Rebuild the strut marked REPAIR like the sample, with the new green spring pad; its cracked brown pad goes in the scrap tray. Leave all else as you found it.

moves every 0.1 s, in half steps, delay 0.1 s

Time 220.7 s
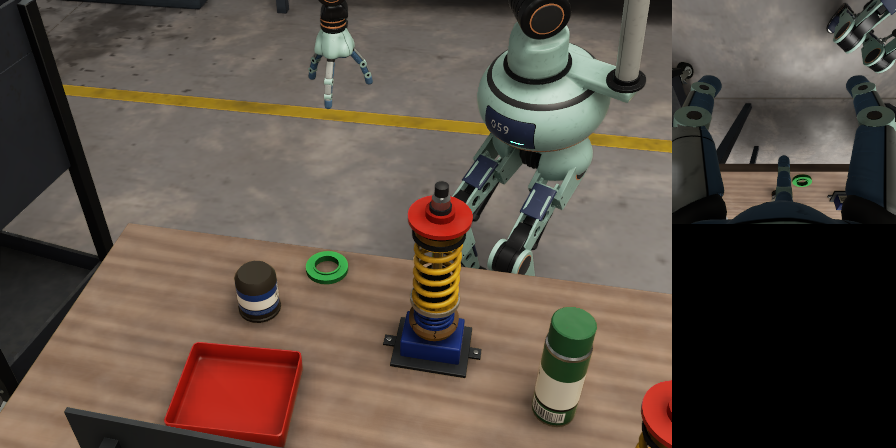C541 R490736647499600500573501431142t500418647i571541647m429541647e560621649

hold
B501499501
B505496505
B511492510
B516488516
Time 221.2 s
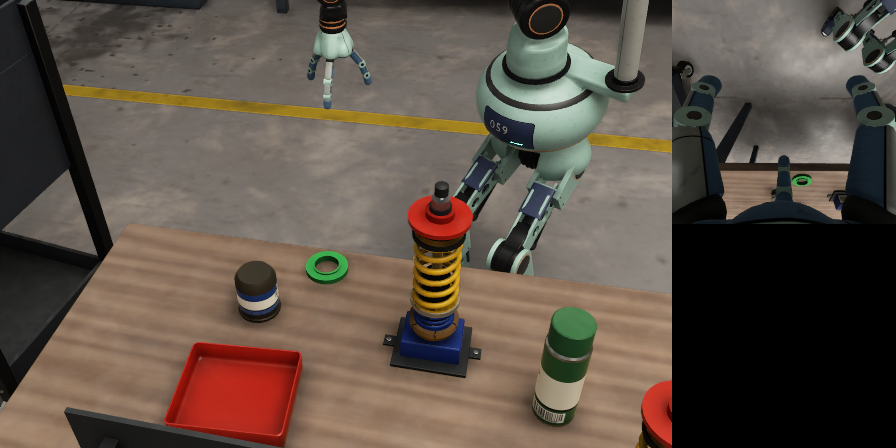C541 R488735645499600500573501432142t500418647i571541647m429541647e559621648

B521484521
B525481525
B530477529
B534474533
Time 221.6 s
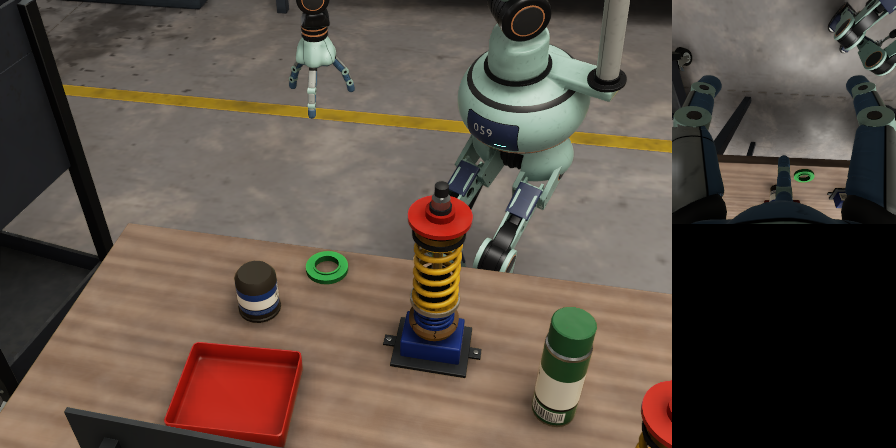C541 R475735634499600500579501438142t500418647i571541647m429541647e545621642

B538472537
B541471540
B544469542
B546467544
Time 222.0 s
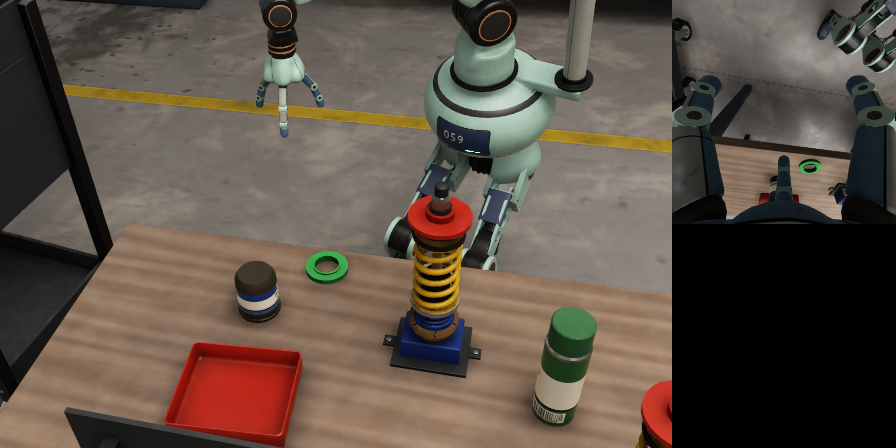C541 R460735616499600500585501447142t500418647i571541647m429541647e530621633

B547465546
B548465547
B549465547
B550465547
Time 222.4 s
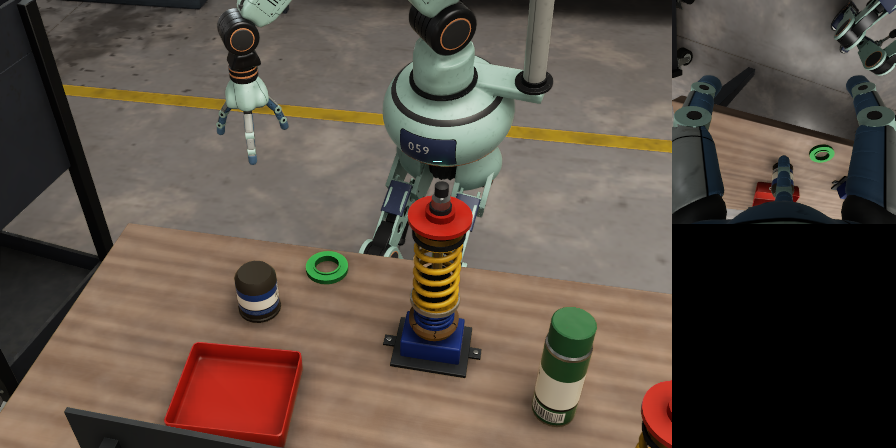C541 R439735587499600500592501461142t500418647i571541647m429541647e504621613

B549465547
B547466546
B544468544
B543469542
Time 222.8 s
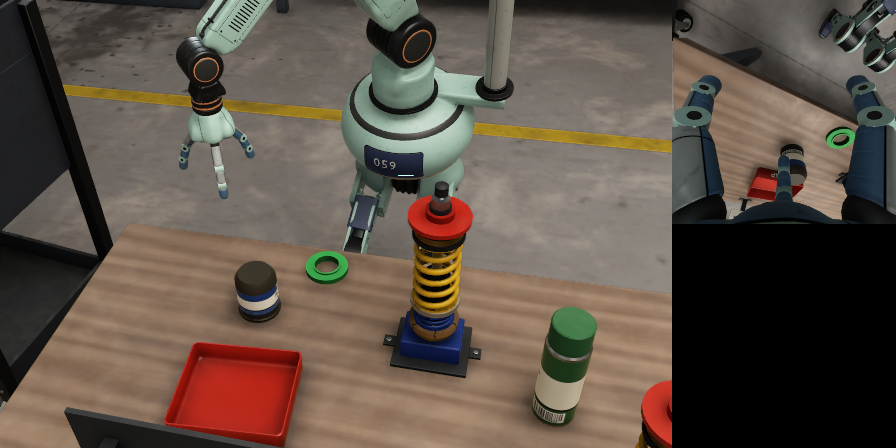C541 R426736559499600500597501474142t500418647i571541647m429541647e486621594

B540471538
B536473535
B532476532
B528479528
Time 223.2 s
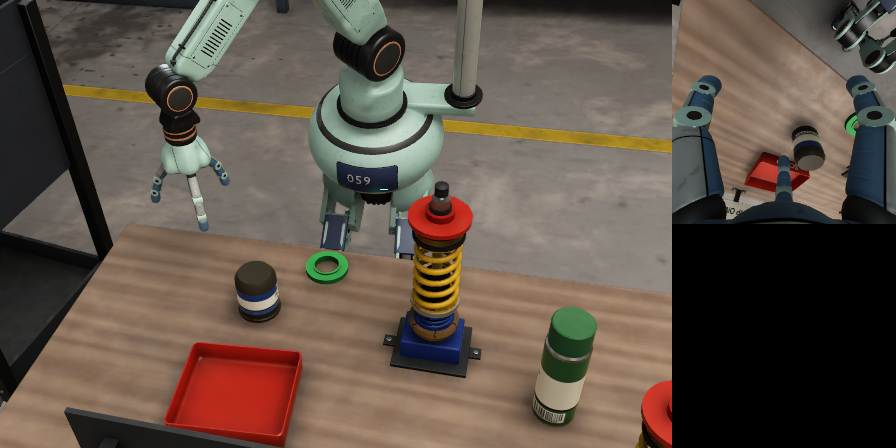C541 R418736535499600500599501485142t500418647i571541647m429541647e474621577

B524482523
B519486518
B514490514
B509493509
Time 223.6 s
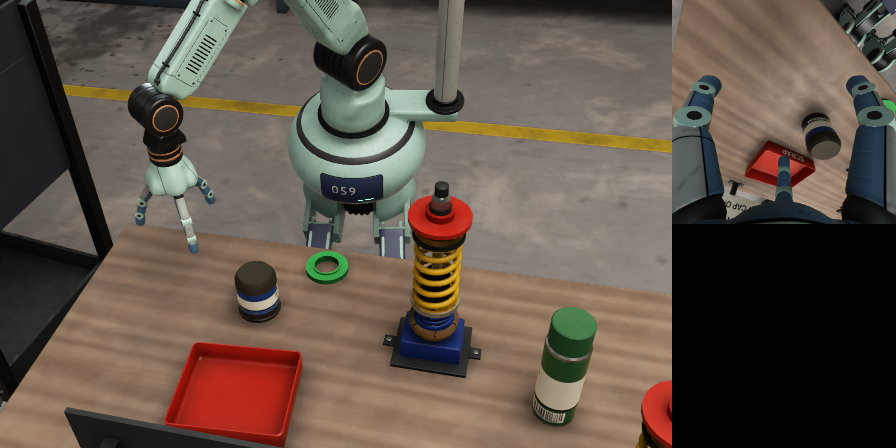C541 R415736522499600500600501491142t500418647i571541647m429541647e469621567

hold
hold
hold
hold
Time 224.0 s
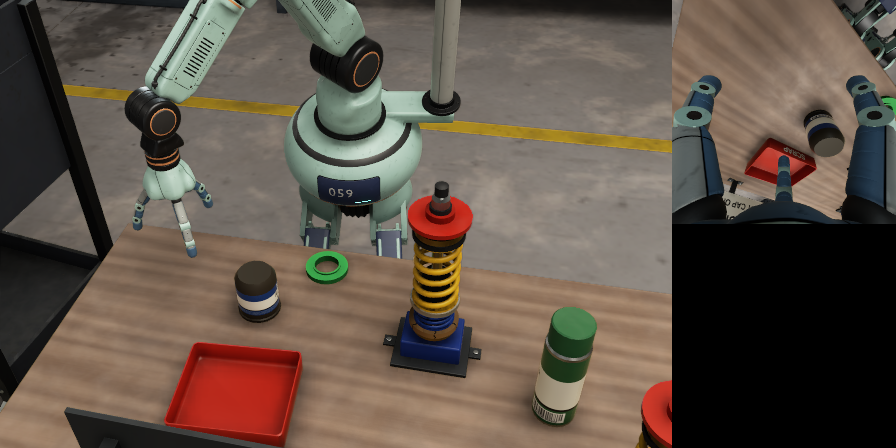C541 R415735521499600500600501492142t500418647i571541647m429541647e468621566

hold
hold
hold
R510490497
R524480494
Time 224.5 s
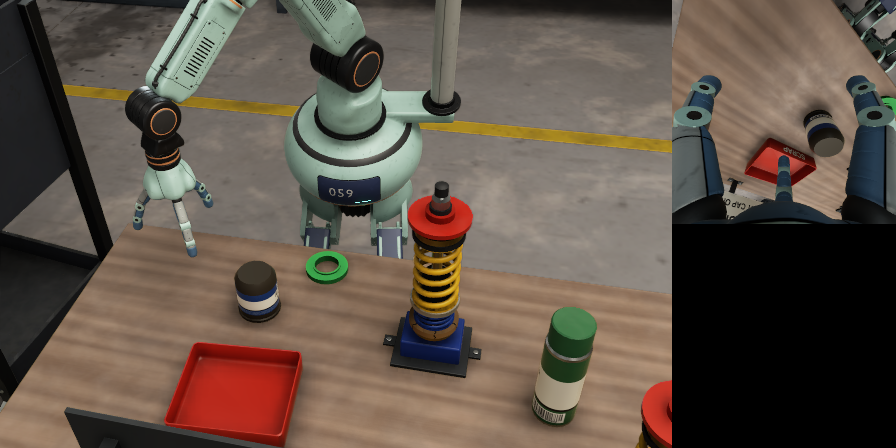C541 R414735521499600500600501492142t500418647i571541647m429541647e468621566

R541468489
R555458484t500505500i495497500m505497500
R567450482500502500500t500512500i490494500m510494500
R577444481i490494500m510494500
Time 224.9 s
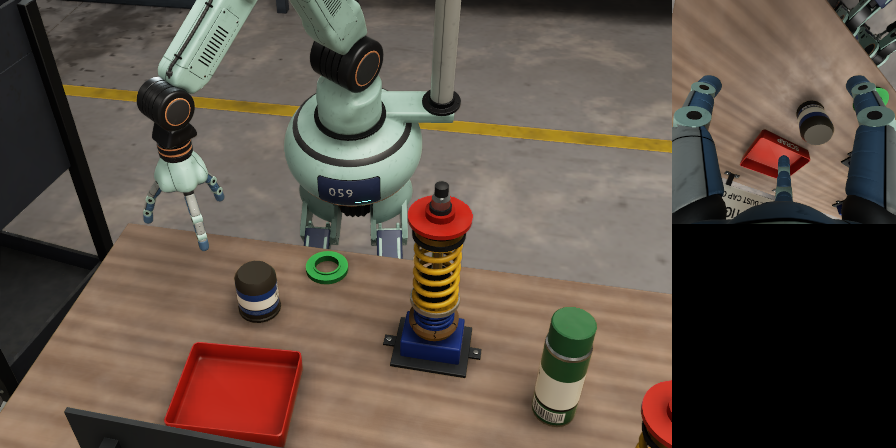C541 R425727518499600499600501491141t500421647i568539647m432539647e477615571

R581442481500504498500t500509499i491495499m509495499
R581444479500504498500t500506500i491495500m509495500
R581444477502504498500t500506500i490495500m510495500
R583444476502504498500t500506500i490494500m510494500
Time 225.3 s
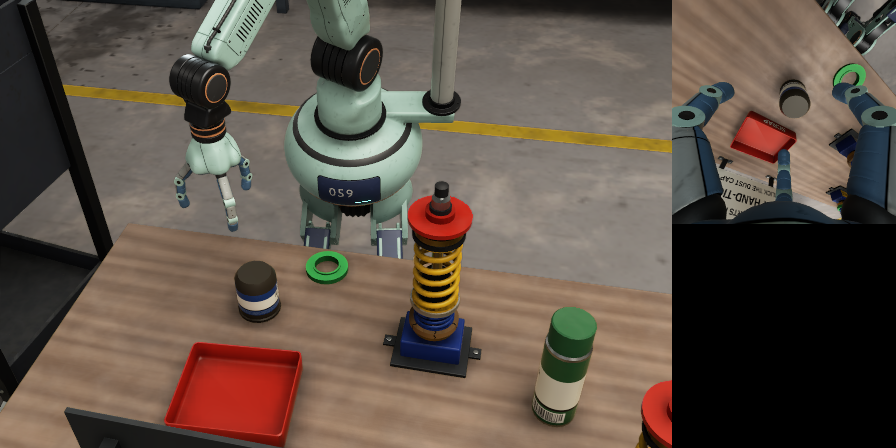C541 R443715514499600499599501489113t500433647i555532647m445532647e487611578

R583446476500504498500t500507500i490494500m510494500
R583448478500504498500t500508500i491495500m509495500
R583446478500506498500t500508500i496498500m504498500
R583446476500506498500t500508500i497498500m503498500
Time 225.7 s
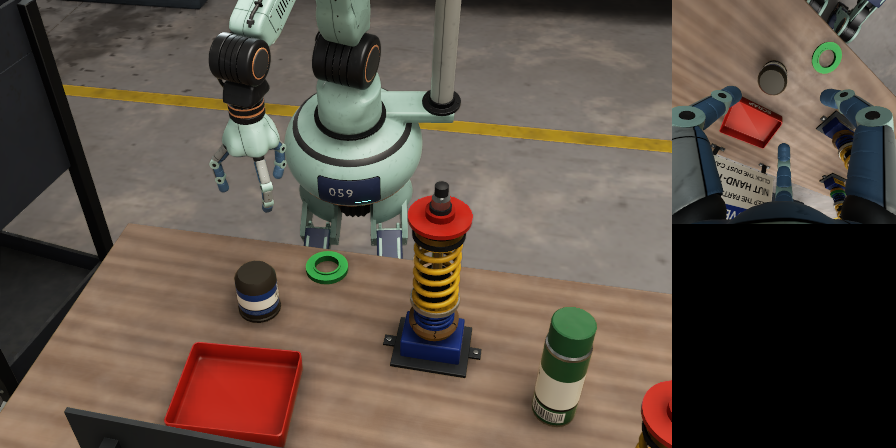C541 R461703509499600500599501485090t500442647i544525647m456525647e493608584

R583448476500504498500t500508500i498499500m502499500
R585448476502504498500t500509499i483490497m517490497
R583450476502504498500t500501500i499499500m501499500
R583450476500504500500t500501500
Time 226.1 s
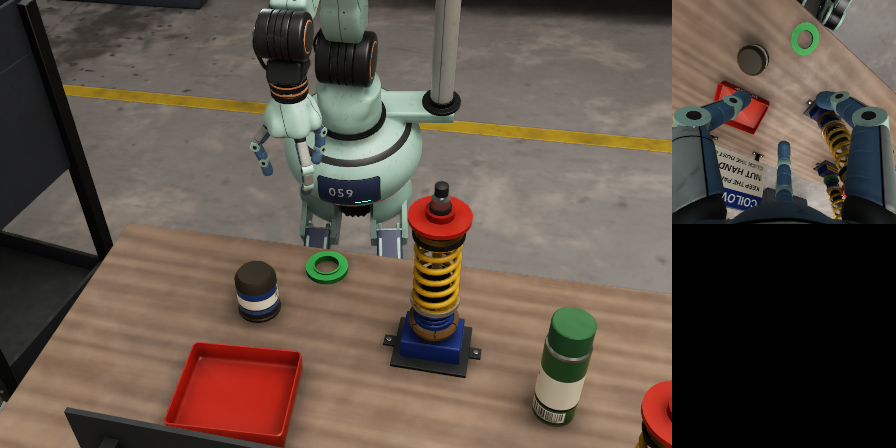C541 R478692504499600500598501482077t500451647i539523646m461523646e495607586

R585450476500504500500
R585452476500504498500
R585452476
R585454476500502498500
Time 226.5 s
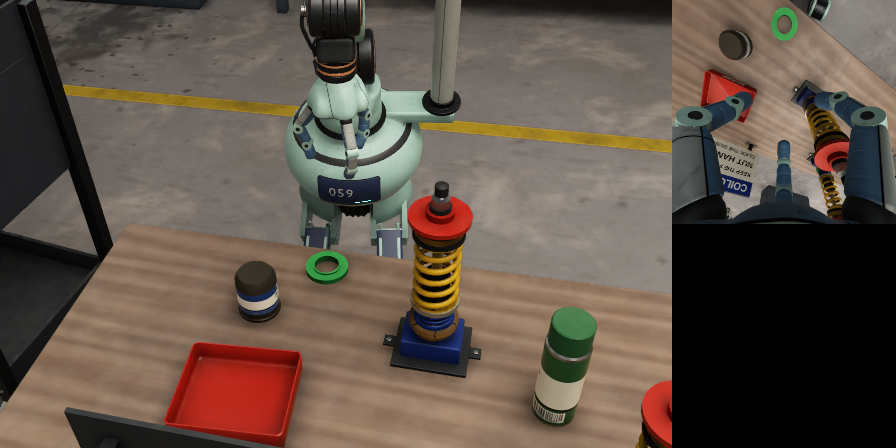C541 R499679498499600500598501478079t500452647i541523647m459523647e497608584

R575464479
R563472484
R547480487
R534490492
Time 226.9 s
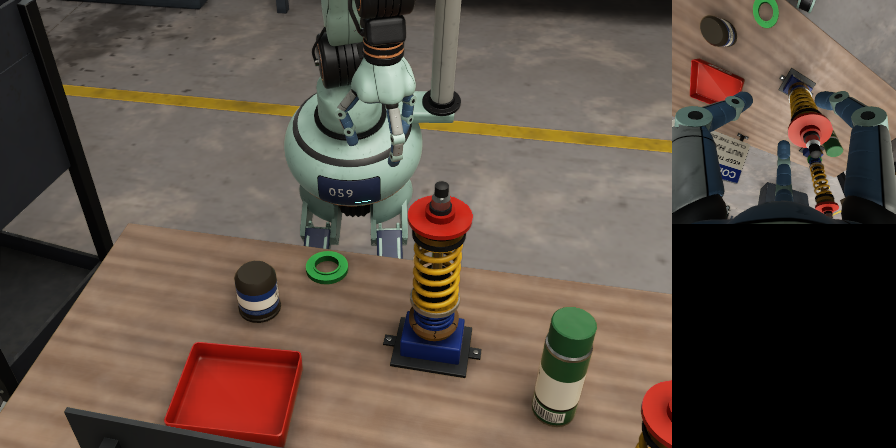C541 R513672494499600500597501478079t500452647i541524647m459524647e499609580

R516498497
R504498498
hold
hold
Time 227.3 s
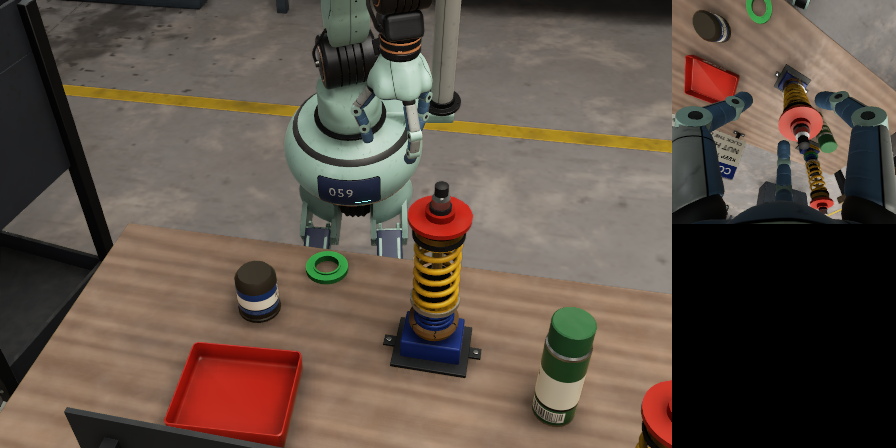C541 R518671493500600500598500478079t500452647i541524647m459524647e500610578

hold
R509500489500502500500
R522498472t500506500i495497500m505497500
R537496453500502500500t500512500i489494500m511494500
